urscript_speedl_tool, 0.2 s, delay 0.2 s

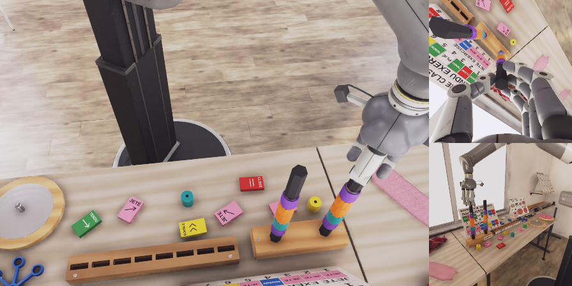R 280 535 344, 0 100 0, 64 0 77, 20, tips 0 -21 175, 30 13 176, 0 23 179, -30 12 176. Base. Camera 896, 0 80 60, 100 0 0

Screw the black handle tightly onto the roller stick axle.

speedl(in_tool([0.004, 0.003, -0.003, -0.01, 0.01, 2.06]), a=5)
rq_move(248)
set_thumb([0.000, 0.000, 0.000])
set_index([0.000, 0.000, 0.000])
set_middle([0.000, -0.010, -0.002])
set_ring([0.000, 0.000, 0.000])
set_base([0.000, 0.000, 0.00])
